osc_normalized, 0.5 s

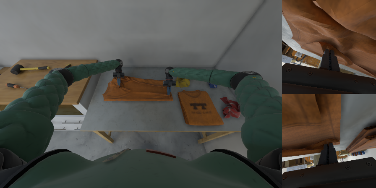R 685 -267 833, -74 1 -67, -1 -100 -1, 3. L 795 225 837, -71 1 -71, 14 -98 -15, 3. Base. Head 0 53. Camera 142 -1 1553, 60 0 -80, 0 -100 0

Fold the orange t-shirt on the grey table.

[0.062, 0.002, -0.017, 0.000, 0.000, 0.000, 0.67, 0.137, -0.002, -0.005, -0.002, 0.006, 0.002, 0.69, 0.000, 0.000, 0.000, 0.000, 0.000]
